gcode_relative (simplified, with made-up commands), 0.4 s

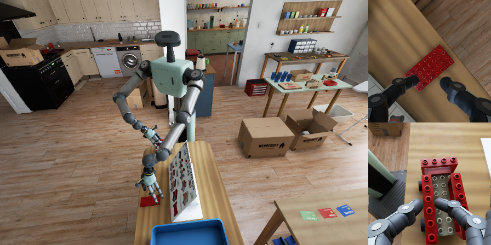R 367 46 924, -39 52 -76, 77 64 5, 15, tips 0 -18 144, 23 88 141, 0 14 146, -23 88 141. L 776 256 929, 25 -4 -97, -14 -99 0, 29, tips 0 24 144, 23 -103 129, 0 -23 146, -23 -103 129. Base. Camera 1130 754 1883, -68 -41 -61, -50 86 -3

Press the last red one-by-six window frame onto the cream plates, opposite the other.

T1 G91 G1 X-14.6 Y-16.0 Z16.3 A-1.9 B1.5 C2.0 S30.1
T1 M100 (thumb) 0.0 -4.4 1.1
T1 M100 (index) 0.0 12.9 -9.2
T1 M100 (middle) 0.0 7.5 0.6
T1 M100 (ring) 0.0 12.9 -9.2
T2 G91 G1 X0.0 Y0.0 Z0.0 A0.0 B0.0 C0.0 S28.7
